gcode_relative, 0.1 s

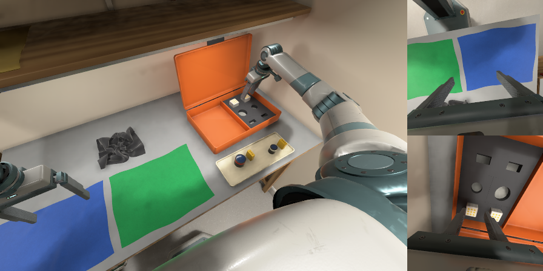R 672 -602 878, 26 2 -97, -15 99 -2, 55. L 439 268 959, 0 0 -100, 0 100 0, 128. Base. Head -28 52. Camera 122 -36 1473, 54 -29 -79, -47 -88 0

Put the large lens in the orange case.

T1 G91 G1 X-14.6 Y8.8 Z3.0 A-0.3 B0.4 C3.6 S58.3
